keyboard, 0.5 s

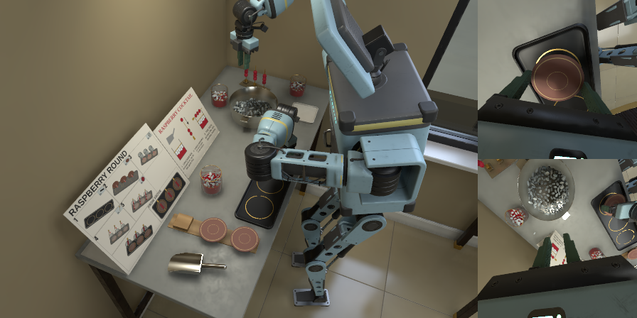R 27 783 1232, 0 100 -1, 66 -1 -75, 24. L 182 1058 1007, 0 100 -1, 59 0 -80, 96. Base. Camera 1970, 1 74 68, 100 -1 0

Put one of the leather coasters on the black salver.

L> a1 f30 w1 x6
